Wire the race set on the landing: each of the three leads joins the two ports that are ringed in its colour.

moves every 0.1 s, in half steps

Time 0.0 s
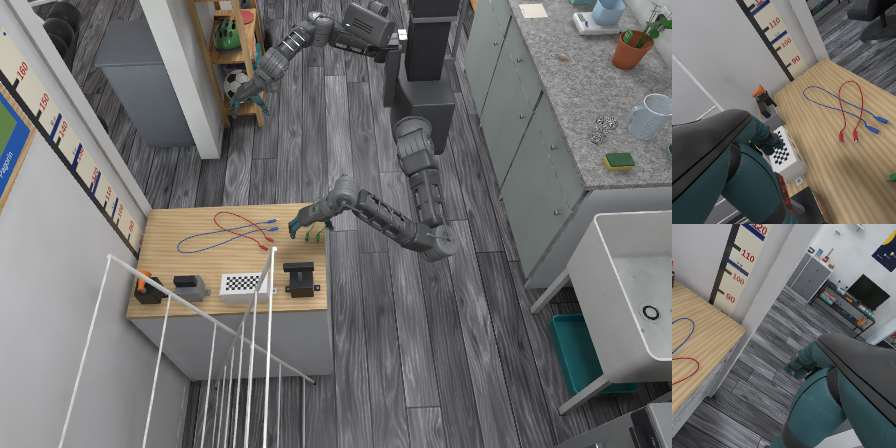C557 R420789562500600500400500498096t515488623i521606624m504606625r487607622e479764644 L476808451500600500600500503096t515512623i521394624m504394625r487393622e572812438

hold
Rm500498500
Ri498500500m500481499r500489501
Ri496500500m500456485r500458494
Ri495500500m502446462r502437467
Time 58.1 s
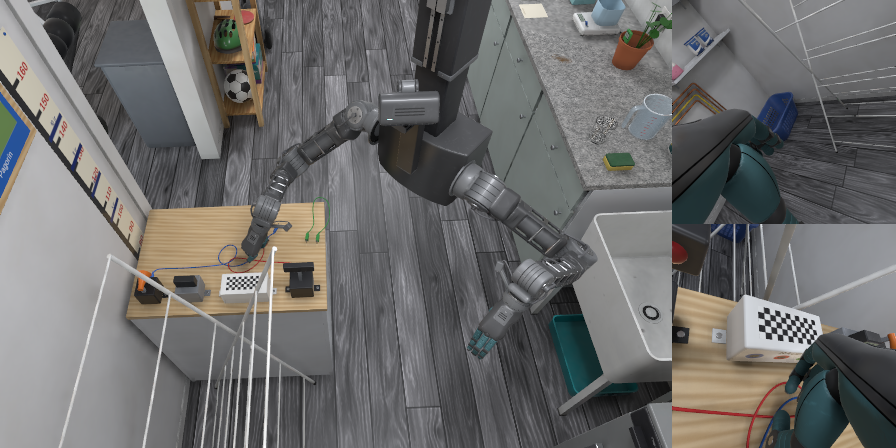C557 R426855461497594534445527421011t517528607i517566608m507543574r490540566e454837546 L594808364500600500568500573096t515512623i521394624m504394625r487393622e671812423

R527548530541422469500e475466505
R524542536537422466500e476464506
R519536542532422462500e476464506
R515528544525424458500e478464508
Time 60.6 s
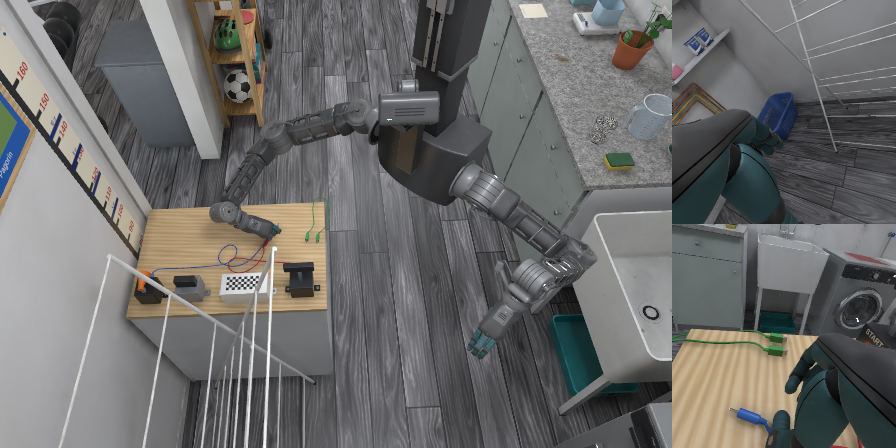C557 R431867490514593534592501462011t517528607i517566608m507543574r490540566e441814557 L594808364500600500568500573096t515512623i521394624m504394625r487393622e671812423

R519554539
R514550530
R507544516
R502536507
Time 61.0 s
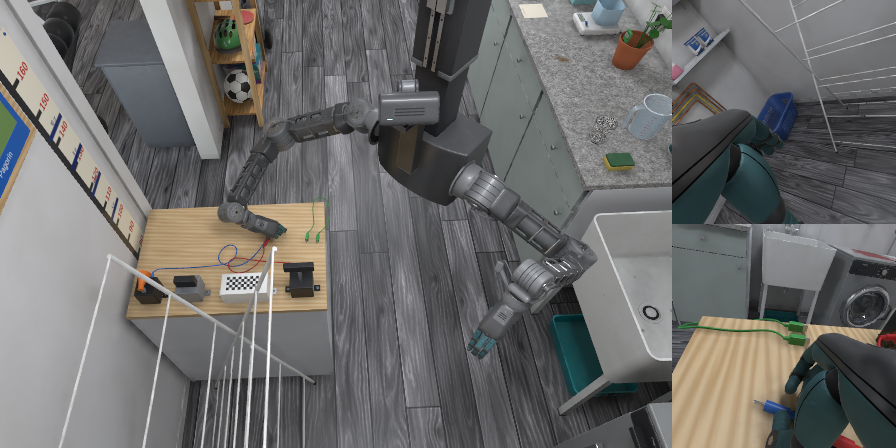C557 R434877497513593535593501462011t517528607i517566608m507543574r490540566e442817563 L594808364500600500568500573096t515512623i521394624m504394625r487393622e671812423

R500524500
R500514500
hold
R500502500
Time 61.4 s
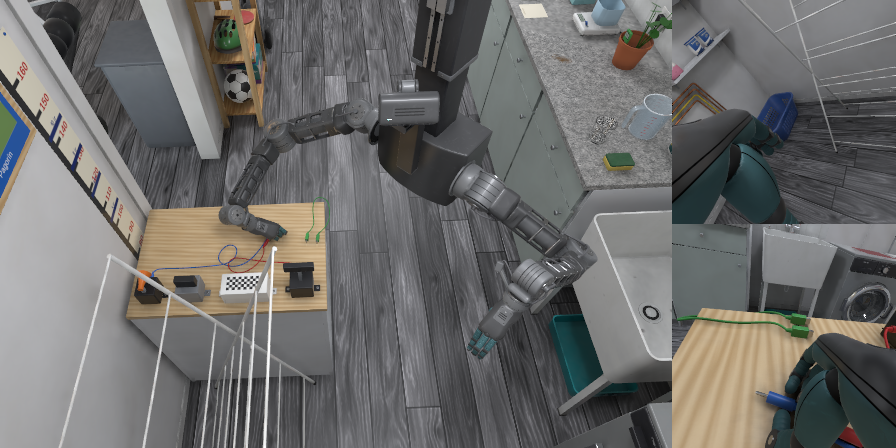C557 R434880497513593535593501462010t518529606i518566608m507543574r490540566e443818562 L594808364500600500568500573096t515512623i521394624m504394625r487393622e671812423

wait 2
Rt500504500i501495500
R498502499
Ri501495500
Rt499502500i500495500
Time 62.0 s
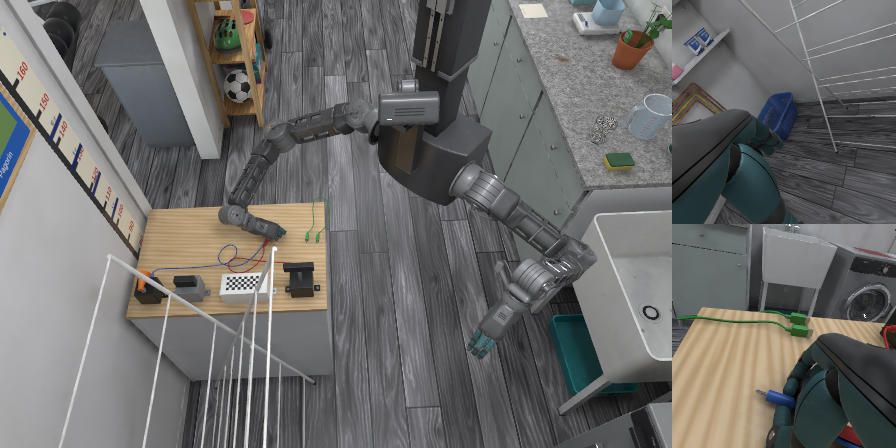C557 R434880497513593535593501462004t518532606i519560608m507543574r490540566e443818562 L594808364500600500568500573096t515512623i521394624m504394625r487393622e671812423

Rt499502500i500495500
Rt499498500i500495500
Rt500499500i500499500
Rt500504498i500497498m500500499r500500498
